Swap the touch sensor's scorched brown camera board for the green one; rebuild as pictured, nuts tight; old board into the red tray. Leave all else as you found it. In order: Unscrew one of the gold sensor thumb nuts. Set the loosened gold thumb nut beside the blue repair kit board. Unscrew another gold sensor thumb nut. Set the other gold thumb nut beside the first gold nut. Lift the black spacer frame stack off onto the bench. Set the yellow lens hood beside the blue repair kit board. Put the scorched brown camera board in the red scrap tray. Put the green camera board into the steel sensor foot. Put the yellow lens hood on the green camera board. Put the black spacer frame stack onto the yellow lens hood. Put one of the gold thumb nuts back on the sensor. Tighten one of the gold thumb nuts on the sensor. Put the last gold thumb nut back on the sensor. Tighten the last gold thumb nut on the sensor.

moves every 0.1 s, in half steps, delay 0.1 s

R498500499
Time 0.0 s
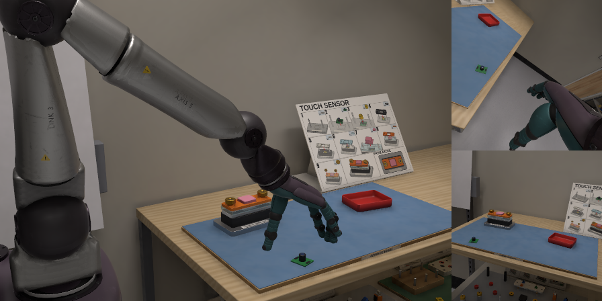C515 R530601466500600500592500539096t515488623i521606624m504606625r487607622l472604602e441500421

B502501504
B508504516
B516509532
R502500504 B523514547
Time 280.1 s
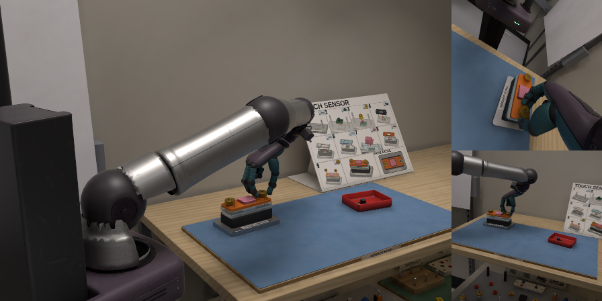C515 R523620582500600499404500473024t514527624i524566625m506566625r490541566l479539559e520556511

R501498496501580498500i500496500m500496500
R501498496500598500500i499498500m500501500e527462403
R501498496502610501500t502511498i499497499m500497498r500500499
R503498497502616501500t502520494i498493497m500491496r500500497l500500498
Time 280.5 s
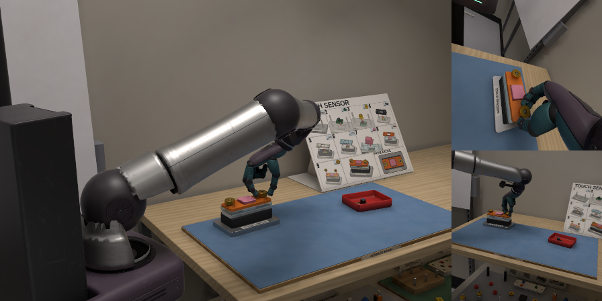C515 R523620581501600499401501517024t515526624i524564625m506566626r490541566l479539559e523551501

R500498497502616501500t503526491i498489496m499487495l501500497
R500496497503616500500i498488496r500500497
R500496497503616500500r500500497l501501497
R500496497503616500500t502520494i498489497m500489496
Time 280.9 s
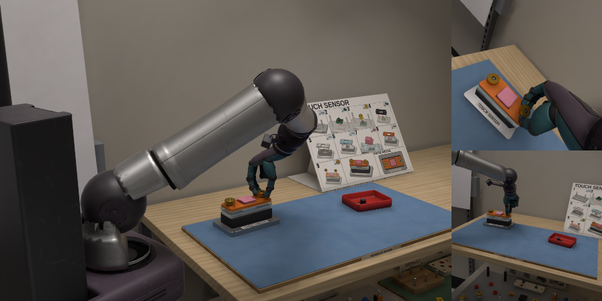C515 R523620581500600499441501581019t515530624i524564625m505565625r490541562l479539556e520535482

R500498497501616498500t501518494i498490497m501490496r500500497l500500498
R500498497501614498500t501520494i498489497m500489496r500500497l500500498
R500498497501606498500t502522492i498488496m500488495l500500498
R500498497501596498500r500501497l500501498
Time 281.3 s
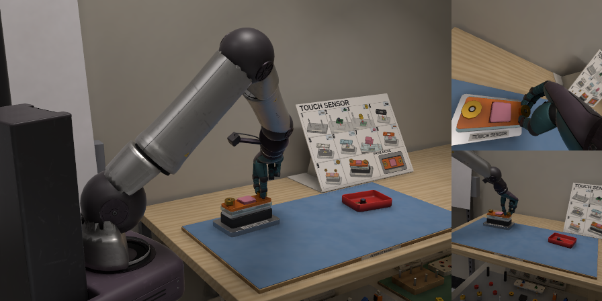C515 R522620581500600499505501600019t515530624i524564625m506565625r491540559l479540553e503517485

R503498497501584498500l500501498
R503498497500574500500e369458581
R501498496500568500500t502522492r499501499l500501499e376474579
R501498496498566499500e376486579
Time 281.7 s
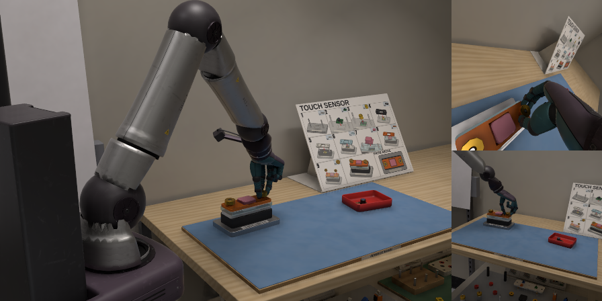C515 R522620581499600500549501587019t515530624i524564625m506565625r490541557l479541551e480508499

R501498496498566499500t501521493r499501499
R500498497498572499500t501522492r500501499e376510579
R501498496498578499500
R501498496500584497500
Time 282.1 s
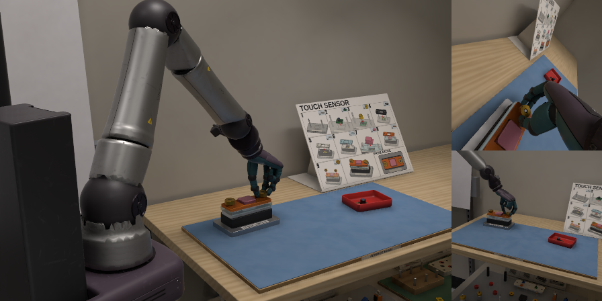C515 R522620581499600500577501564019t514530624i524564625m506565625r490542556l478542551e465508509

R501496496500586497500
R501496496498588499500
R501498496498588499500e440552562
R502498494498588499500
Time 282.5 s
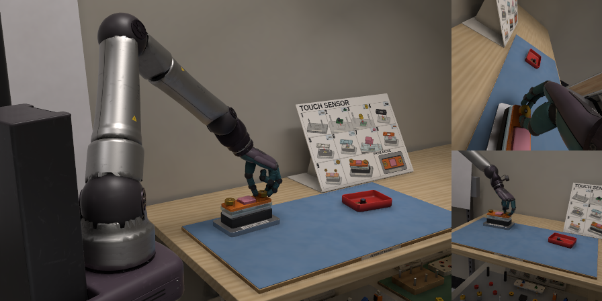C515 R522620582499600501598501519019t513531624i524564625m506566625r490543556l478542551e447514521

R502498494498588499500
R501498493497586500500t506522492m499486494
R500498494499586502500
R498498493499572502500t510522492
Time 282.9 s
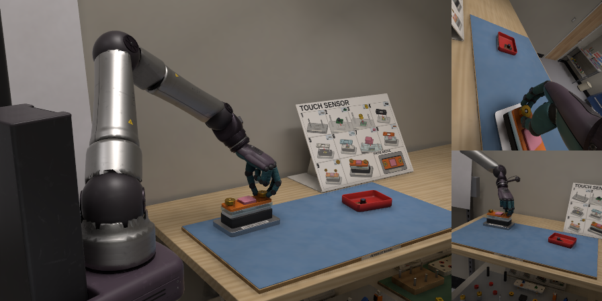C515 R523620582501600501593500463019t509531623i524563625m506567625r490543556l478542551e441526533

R498498493499554502500
R498498496500494500500t512522493
hold
Rt513523492
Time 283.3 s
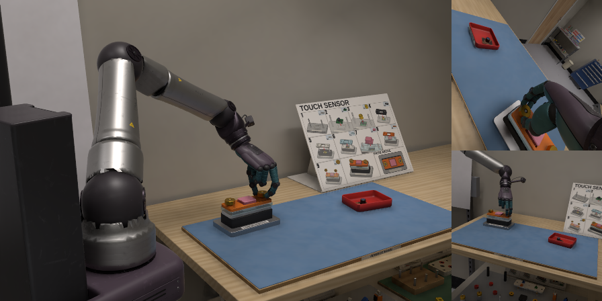C515 R523620582501600501588499453019t510530623i524564625m506566625r490543556l478542551e441528535

R500498500
hold
Rt509519494i498490497m500489496
Rt503507499i499496499m500496499
Rt500499500i500501500m500501500
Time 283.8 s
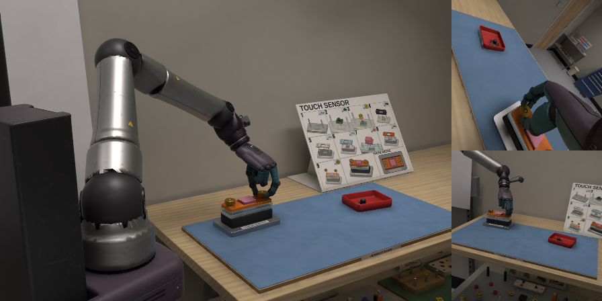C515 R523620582501600500590499456020t511530624i524564625m506566625r490543556l478542551e441527535

Rt500497500i500503500m500503500
Rt501495500i500505500m500505500
Rt502484500i500515500m500514499r500498503l500499501
Rt503487500i500513500m500514499r500498506l500498505
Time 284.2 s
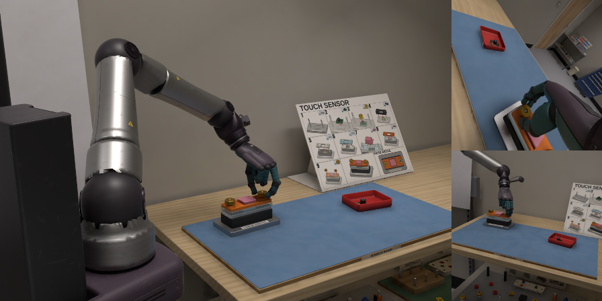C515 R523620582501600501590500455033t511523624i524571625m506573625r490542557l478541551e441527535

Rt503491500i500509500m500507500r500498506l500499504
Rr500500503l500499503
Rr500500502l501498503
Rr500500502l501498503
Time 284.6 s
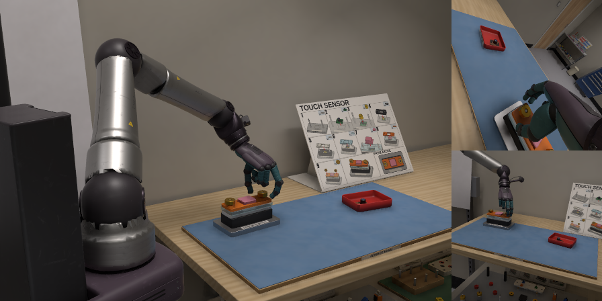C515 R523620582501600501590500455050t514514624i524580625m506580625r490541562l478539556e441528535

R500488497r500499503
R500476497t501500500r500500502
R495458488500494500500r500500502l500501501
R487446476500486500500
